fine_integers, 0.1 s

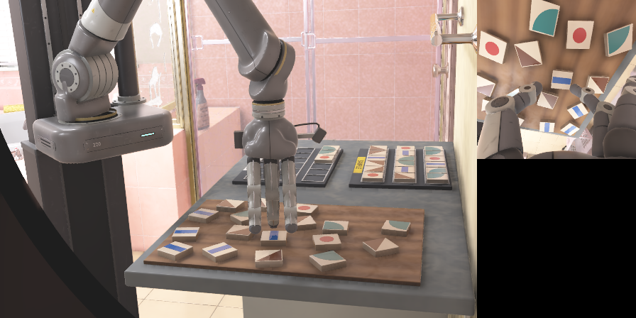R 577 139 68, 1 -1 -100, 80 -60 2, 52, tips 0 -39 176, 30 124 157, 0 36 179, -30 125 157. Base. Camera 1471 -527 472, -80 53 -26, 57 82 -6
57688,13901,6786,27998,13902,113,5249,0,-3937,17604,3034,12422,15749,0,3642,17856,-3034,12468,15695,0,0,0

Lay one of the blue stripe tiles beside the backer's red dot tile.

58547,12769,5673,28271,13127,111,5288,0,-3906,17603,3034,12429,15742,0,3664,17856,-3034,12489,15736,-2,0,1
